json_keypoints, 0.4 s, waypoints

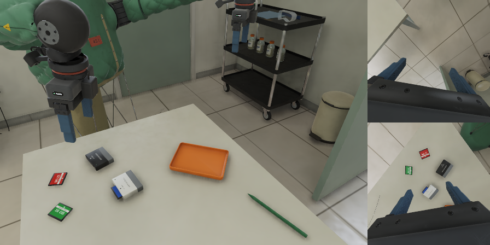R 660 -626 189, -13 -5 -99, -38 93 0, 84. L 852 -30 213, 0 0 -100, 0 100 0, 110. Camera 1071 -914 498, -38 72 -58, 90 44 -3
{"right": {"points": [675.1, -619.4, 307.8, 679.4, -673.9, 189.0, 640.1, -577.6, 189.0]}, "left": {"points": [852.6, -30.5, 333.1, 852.3, 34.7, 213.2, 852.2, -95.3, 212.9]}}

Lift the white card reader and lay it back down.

{"right": {"points": [740.7, -577.1, 227.0, 756.8, -638.9, 112.9, 677.8, -571.3, 112.5]}, "left": {"points": [851.7, -29.8, 333.8, 851.5, 35.3, 213.8, 851.5, -94.7, 213.7]}}
